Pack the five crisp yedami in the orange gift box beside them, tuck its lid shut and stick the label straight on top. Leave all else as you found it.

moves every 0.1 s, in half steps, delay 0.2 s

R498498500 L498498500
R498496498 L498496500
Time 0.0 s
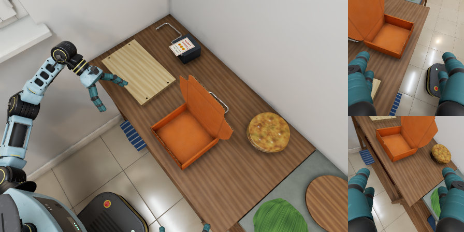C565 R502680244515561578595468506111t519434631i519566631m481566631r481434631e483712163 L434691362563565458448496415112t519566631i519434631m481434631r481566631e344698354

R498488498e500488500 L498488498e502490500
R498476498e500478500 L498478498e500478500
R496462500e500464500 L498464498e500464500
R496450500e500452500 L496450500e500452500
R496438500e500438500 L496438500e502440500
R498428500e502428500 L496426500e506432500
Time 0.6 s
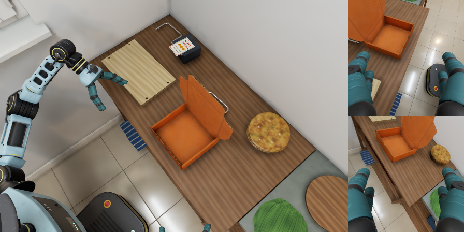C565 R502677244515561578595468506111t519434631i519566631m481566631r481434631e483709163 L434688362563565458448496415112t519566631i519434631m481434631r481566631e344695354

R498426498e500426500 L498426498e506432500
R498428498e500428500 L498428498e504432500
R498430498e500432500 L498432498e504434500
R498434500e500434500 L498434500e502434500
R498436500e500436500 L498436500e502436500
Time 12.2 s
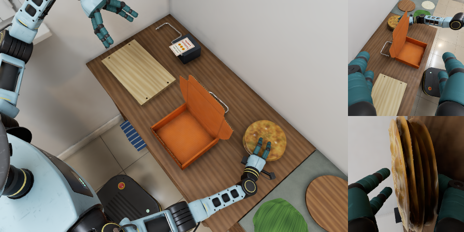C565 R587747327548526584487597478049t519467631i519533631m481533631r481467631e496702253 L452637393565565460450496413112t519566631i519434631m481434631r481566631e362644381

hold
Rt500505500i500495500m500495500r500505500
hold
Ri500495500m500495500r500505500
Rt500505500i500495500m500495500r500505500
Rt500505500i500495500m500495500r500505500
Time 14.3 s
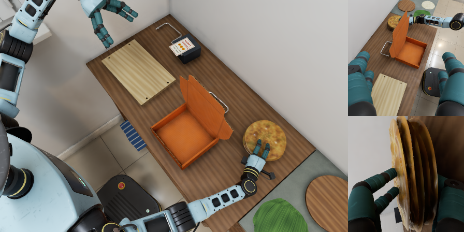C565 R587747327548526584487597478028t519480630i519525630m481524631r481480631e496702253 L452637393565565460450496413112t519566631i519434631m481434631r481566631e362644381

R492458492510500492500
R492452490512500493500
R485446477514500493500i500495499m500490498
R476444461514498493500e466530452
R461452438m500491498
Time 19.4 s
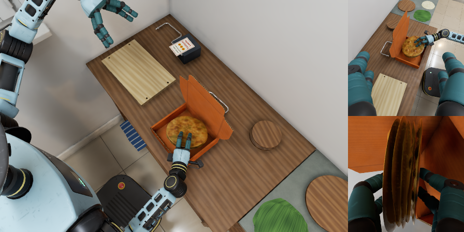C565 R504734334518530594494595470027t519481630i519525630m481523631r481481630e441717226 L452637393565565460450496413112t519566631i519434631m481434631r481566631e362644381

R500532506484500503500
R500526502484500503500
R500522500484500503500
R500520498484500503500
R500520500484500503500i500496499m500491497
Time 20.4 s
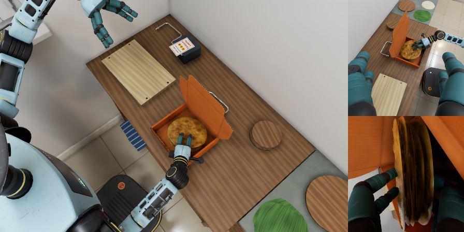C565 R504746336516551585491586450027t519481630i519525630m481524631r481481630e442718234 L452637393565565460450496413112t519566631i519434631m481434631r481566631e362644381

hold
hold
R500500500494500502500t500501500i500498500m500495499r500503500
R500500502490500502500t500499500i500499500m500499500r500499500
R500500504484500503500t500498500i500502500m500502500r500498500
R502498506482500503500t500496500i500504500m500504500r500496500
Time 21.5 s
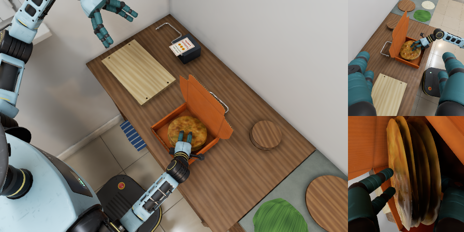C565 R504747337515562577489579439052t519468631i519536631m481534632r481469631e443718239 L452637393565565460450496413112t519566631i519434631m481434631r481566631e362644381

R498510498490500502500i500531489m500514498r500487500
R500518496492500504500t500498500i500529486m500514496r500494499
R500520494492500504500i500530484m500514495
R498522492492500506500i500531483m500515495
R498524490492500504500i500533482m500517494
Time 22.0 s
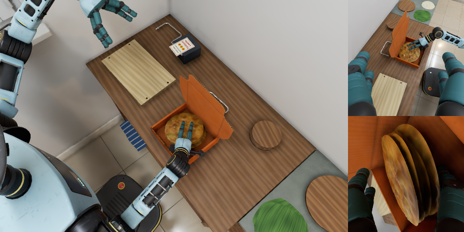C565 R504746339515567573489574434108t519434631i519558635m481558634r481435632e444718243 L451637393565565460450496413112t519566631i519434631m481434631r481566631e362644381

Ri500534480m500518493
R499524488494502504500i500535479m500520491 L504502496500498502500
Ri500536477m500521490 L506518490496490504500
R499524488i500537476m500522489 L511536484492482510500
R499524486496500504500i500537475m500523488 L515554479489472514500
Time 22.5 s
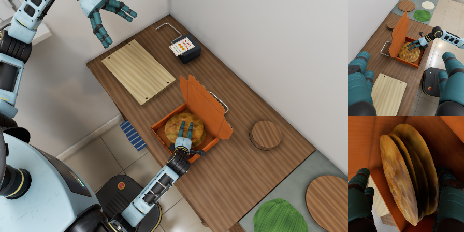C565 R504746338514570570488571431108t519434631i519559635m481558635r481434631e445718244 L451637393565565460450496413112t519566631i519434631m481434631r481566631e362644381

R499524486496500504500i500537475m500523488 L517564473487466517500
R499522486494500504500m500523488 L519572471485462519500
R499522486492500504500m500523488 L519574469483460519500
R499522486492500504500m500522488 L519576471483460519500
R499520486492500504500m500521489 L519576471483460519500
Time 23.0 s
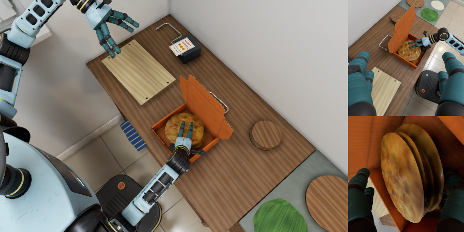C565 R504746338514572568487569429111t519434631i519565630m481563632r481434631e445718245 L453647390566568467468486406112t519566631i519434631m481434631r481566631e357648381

R499520486492500504500 L519576471483460519500
R499518486492500504500i500526482 L519576471483460519500
R499518486492500504500i500522485m500515492 L519576471483460519500
R499516488494500504500i500517488m500512493 L519576469483460519500
R499514488494500502500i500510493m500509495 L519576469483460519500
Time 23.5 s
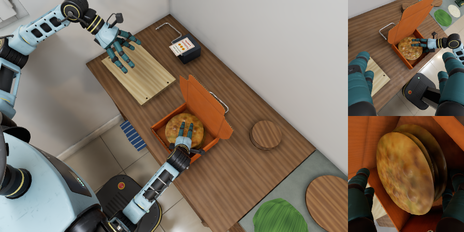C565 R504746337513577562486563424111t519434631i519577624m481572628r481434631e446718247 L457663385564573477497472404112t519566631i519434631m481434631r481566631e354651381

R498510490494500502500i500504498m500507496e508502496 L517576469485460519500
R498508490490498502500i500496504m500507496 L517574471485460519500
R498506492486498503500i500490508m500508496 L517576471485460519500e518506501
R500506492484500503500i500486510m500506497e515498515 L517576473483460519500
R500506494484500503500i500484510m500502499 L517576471483460519500e528510501
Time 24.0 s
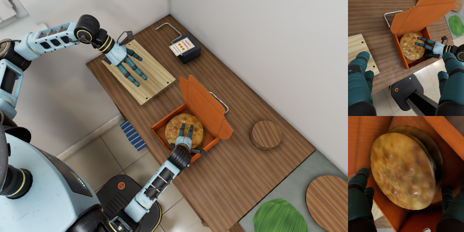C565 R504747335511582557484558420111t519434631i519589618m481572629r481434631e448718248 L460678380559579485527463411112t519566631i519434631m481434631r481566631e354654381

R500504496486500501500i500485508m500493503 L517576471483460517500e532514501
R498504496486500501500i500486506m500490505 L517576471485460517500e532510501
R498504494486500501500i500492503m500490505 L517578471485460519500e540518500
R498500492488500503500 L515576473485460519500e540516500
R498486490490500502500 L517576473485460519500e542518498
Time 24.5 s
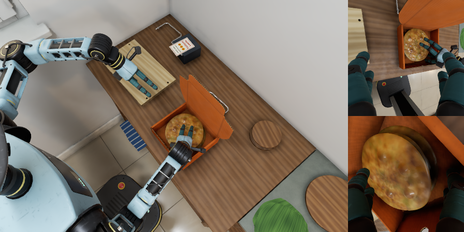C565 R504749334509588547484548414111t519434631i519570630m481573628r481434631e450717250 L464693375552585491554459427112t519566631i519434631m481434631r481566631e359656381

R499468488494500502500 L517576473485460519500e546520496
R499448488 L517576473483460519500e546524494
R497432488 L515578473483460519500e546526492
R495418482 L517576473485458519500e547528490
R495410476 L517576473485460519500
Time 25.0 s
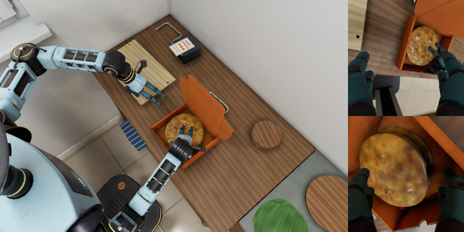C565 R503745332508590542483543411111t519434631i519566631m481566631r481434631e452717252 L467709370542590494577461449112t519566631i519434631m481434631r481566631e368660381

R495418476 L515570475487464517500
R495434478 L513560479489468514500
R497458486 L507540484492478510500
hold
hold
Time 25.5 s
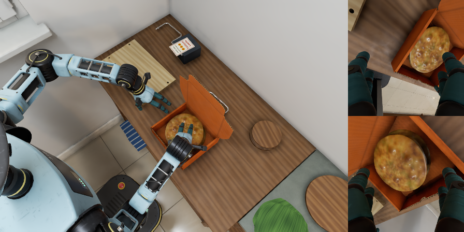C565 R503730329508590542483543411111t519434631i519566631m481566631r481434631e453716255 L470723366532595494591468475112t519566631i519434631m481434631r481566631e377665379

hold
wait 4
L498498496
hold
hold
hold
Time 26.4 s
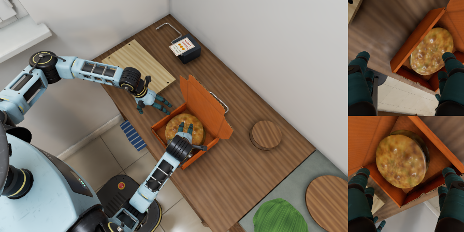C565 R502727328508591542483542411111t519434631i519566631m481566631r481434631e454716256 L471726365530595493593469481112t519566631i519434631m481434631r481566631e378666378

R511496480500492496500t500506500i500494500m500494500r500506500 L515502483
R524490459498482492500t500512500i500488500m500488500r500512500 L536504466
R545484430495466486500i500488500r500512500 L567508437
R562478407493454480500t500510499i500489499m500490499r500511499e563506445 L592514416
R573476393491446476500t500510500i500489500m500490500r500511500e573504433 L598528406
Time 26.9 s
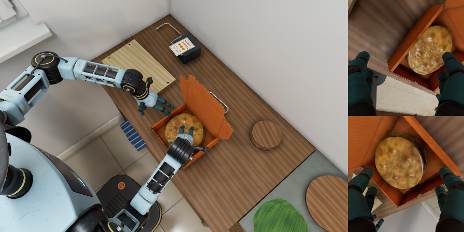C565 R504726325508591542489542410100t519442632i519559632m481559632r481441631e455716255 L474726362530595493593469481112t519566631i519434631m481434631r481566631e381667377

R573476393489442473500t500511500i500489500m500490500r500512500e575500429 L592544410
R566478411489440471500t500512500i500488500m500489500r500513500e573494437 L565560433
R559482433489440471500t500511500i500489500m500490500r500512500e569490445 L538574458
R550486458489440471500t500511500i500489500m500490500r500512500e570484449 L515582481
R545490478489440471500t500512500i500488500m500489500r500512500e579474442 L502584494
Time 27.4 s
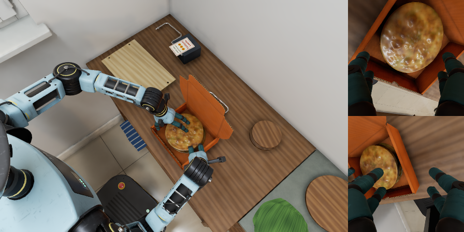C565 R518722306509592539529535411068t519458631i519543631m481544632r481458631e467717243 L491734347529595493593470480112t519566631i519434631m481434631r481566631e399670368

R540494492489440473500t500512500i500488500m500489500r500512500e587464434 L498578498
R538496496489440473500t500505500i500490500m500488500r500505500e583460438 L498566498
R536498498491438474500t500504500i500495500m500494500r500505500 L502544492
R536496498491438474500i500496500m500494500r500503500 L507524486
R536496500491438472500t500504499i500496499m500496499r500505499 L513508481
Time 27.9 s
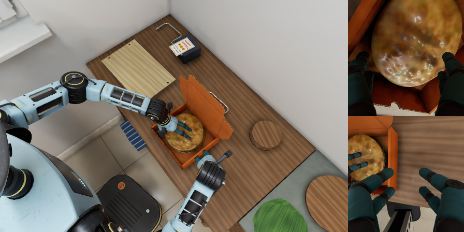C565 R527721302510593536568520429038t519473631i519528631m481530632r481472631e482712231 L492749345530595493593470480112t519566631i519434631m481434631r481566631e402677363

R536496500491440472500t500507498i500491498m500491498r500509498 L515502479
R536496500491440472500t500501500i500499500m500498500r500501500 L515500477
R536496500491440472500i500502500 L513496479
R536496500491440472500t500497501 L504484490
R536496500491440472500m500502500 L494466502i500502501
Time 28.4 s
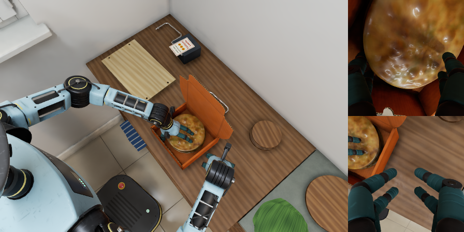C565 R535720302513593535593501463028t519478631i519522631m481523631r481478630e492706226 L495751341530595493593469481112t519566631i519433631m481434631r481566631e405679359

R536496500491440472500t500499500 L488438507
R536496500489440471500r500499500 L486414509
R536496500489440471500 L484398509
R536494498489440471500 L479394511
R536496498491440472500 L475406511
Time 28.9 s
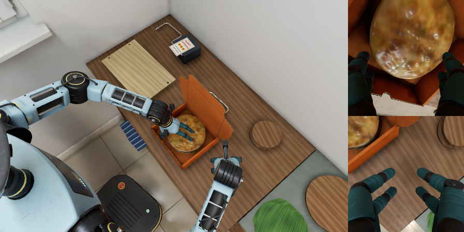C565 R543720302516592535598481503034t519475631i519525631m481525631r481476631e498700222 L494742341531595494593469481112t519566631i519434631m481434631r481566631e404676362

R536496498491440474500 L475426513
R532496499491444474500 L480452509
R528496499493452478500
R518496499495466484500
hold
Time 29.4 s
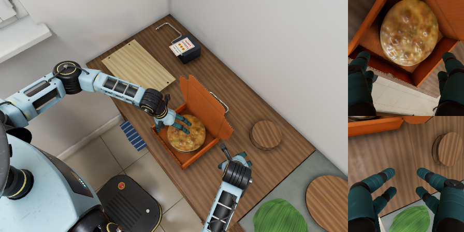C565 R550720302519591536584466542034t519475631i519525631m481525631r481475631e503695220 L491726344531595494593469480112t519566631i519434631m481434631r481566631e400668368

hold
hold
R498498500
hold
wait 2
R496498500
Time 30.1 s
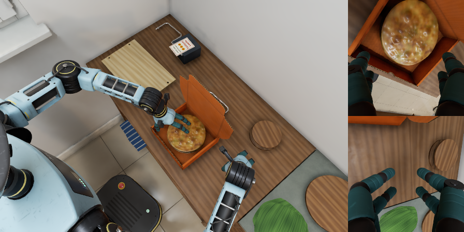C565 R552720302520591536577463552034t519475631i519525631m481525631r481475631e505693219 L490726344530595493593469480112t519566631i519434631m481434631r481566631e400668368

R494496502 L496498502
hold
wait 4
R496490500e502490502 L496492500e502492498
R496476500e502476502 L496478500e502478498
R496458500e502460502 L496458500e502460498
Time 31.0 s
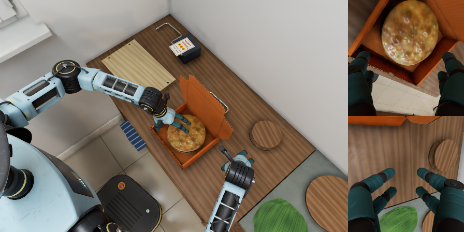C565 R552719303520591536577463552034t519475631i519525631m481525631r481475631e505693219 L490726344530595493593469480112t519566631i519434631m481434631r481566631e400668368

R498442500e502448504 L496442498e502446500
R498430498e504440504 L496430498e502438500
R498430498e504438504 L498430500e502436500
R496434500e502440504 L498434500e502440498
R496438500e502440504 L498438500e502440498
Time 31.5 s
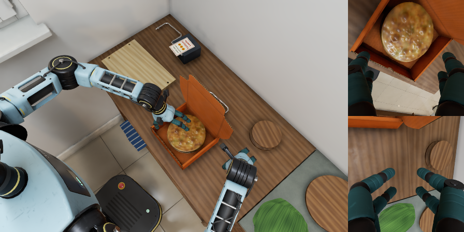C565 R552712303520591536577463552034t519475631i519525631m481525631r481475631e505686219 L490718344530595493593469480112t519566631i519434631m481434631r481566631e400660369

R496440500e500442504 L496440500e502442498
R498440500e502440502 L496440500e502442498
R498440500e502442502 L496440500e502442498
R498446500e500444502 L496446500e502446498
R496458500e498450502 L498458500e502452496
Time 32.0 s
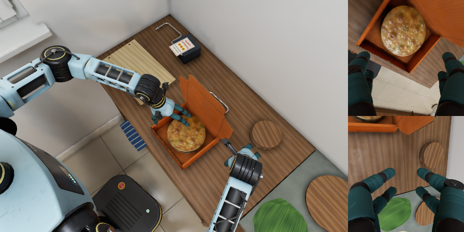C565 R552699303520591536577463552034t519475631i519525631m481525631r481475631e505674219 L490706344530595493593469480112t519566631i519434631m481434631r481566631e400648369

hold
hold
hold
hold
hold
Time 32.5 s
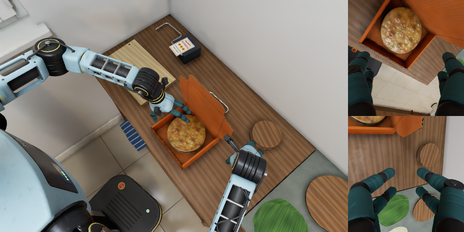C565 R552692303520591536577463552034t519475631i519525631m481525631r481475631e505665219 L490698344530595493593469480112t519566631i519434631m481434631r481566631e400640368

L496498498e496522494
Le495554482
Le493580470
Le496592456
Le498594446
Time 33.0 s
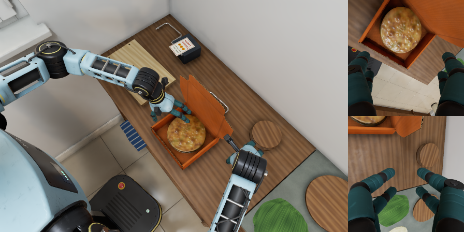C565 R552692303520591536577463552034t519475631i519525631m481525631r481475631e505665219 L490698344530595493593469480112t519566631i519434631m481434631r481566631e400643368

L496500502e501592436
Le505582432
hold
Le504532466
L496500502
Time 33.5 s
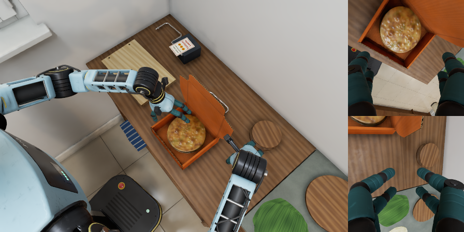C565 R552692303520591536577463552034t519475631i519525631m481525631r481475631e505665219 L490698344530595493593469480112t519566631i519434631m481434631r481566631e399660358

hold
hold
hold
hold
R498498500 L495496520504508500500t500489500i500510500m500511500r500489500
R498498504 L492492546510520498500t500488500i500512500m500512500r500488500
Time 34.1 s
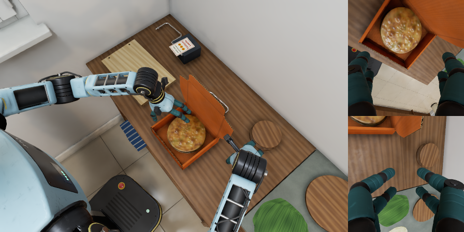C565 R552692303520591536577463552034t519475631i519525631m481525631r481475631e505665219 L490698344530595493593469481112t519566631i519434631m481434631r481566631e399665354

R500498510 L488488586516536499500t500489500m500511500r500489500
R499498514 L485484615522550499500t500489499i500510499m500511499r500489499
R499498518 L484480629526560499500t500489500i500510500m500511500r500489500
R499496518 L484480627528566499500t500488500i500511500m500511500r500489500
R499496518 L487480616528568499500t500488500i500511500m500512500r500488500
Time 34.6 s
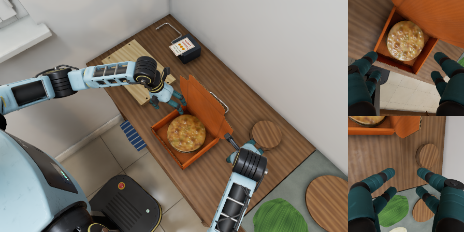C565 R552692304519591536577463552034t519475631i519525631m481525631r481475631e505665220 L489697357529596496587472460086t519550631i519448631m481449631r481551631e398661358

R499498518 L489482602530568499500t500488500i500511500m500512500r500488500
R501498518 L494484588530568499500t500488500i500511500m500511500r500489500
R501498518 L494486578530568499500t500488500i500511500m500512500r500488500e503470514
R501496518 L497488566530570499500t500495500i500511500m500512500r500488500e504476510
R499498518 L497490556530570499500t500495500i500506500m500505500r500495500
